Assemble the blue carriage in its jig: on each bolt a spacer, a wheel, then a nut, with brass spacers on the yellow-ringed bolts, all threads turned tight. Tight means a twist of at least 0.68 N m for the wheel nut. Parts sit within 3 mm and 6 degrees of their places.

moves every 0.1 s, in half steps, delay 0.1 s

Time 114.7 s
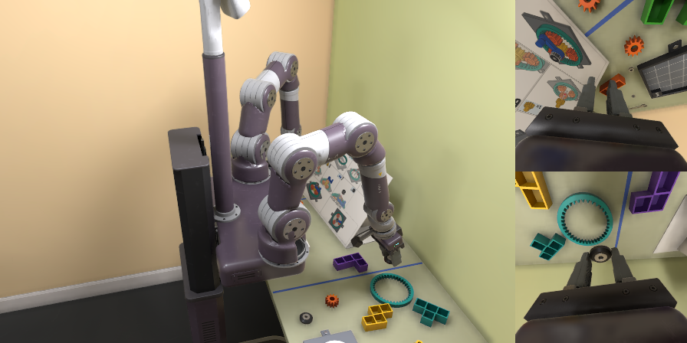C532 R602734496533593515460500591038e556617476 L542734629519593532414500552024e520614594

R499498498 B490516500
B485524500
B480532500
B475539500
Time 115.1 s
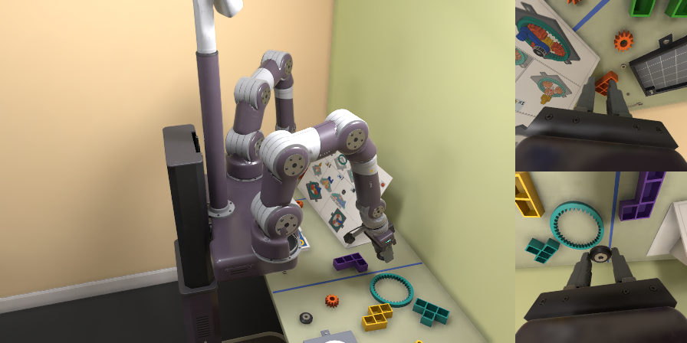C532 R594734503533593515460500591038e548617484 L534734637519593532414500552024e512614602

B472545500
B469550500
B466553500
B465556500
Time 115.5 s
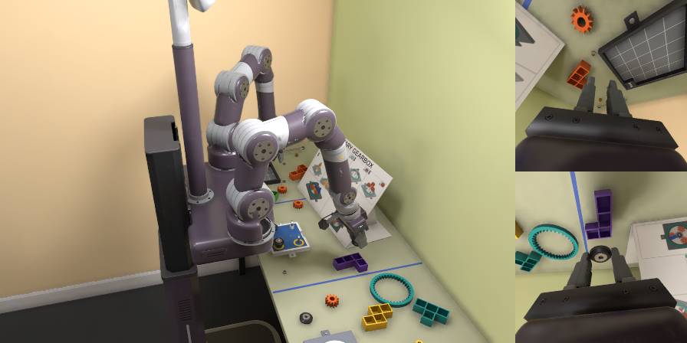C532 R575734521533593515460500591038e530617501 L516734655519593532414500552024e494614620

B464557500
B464557500
B465556501
B467554501
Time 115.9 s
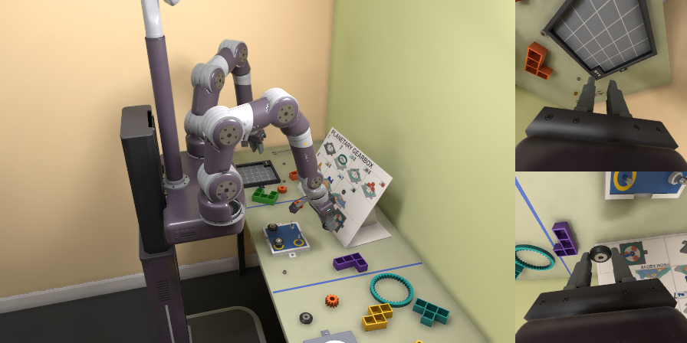C532 R554734542533593515460500591038e509617522 L494734676519593532414500552024e473614641

B469550500
B472544500
B476538500
B480532500
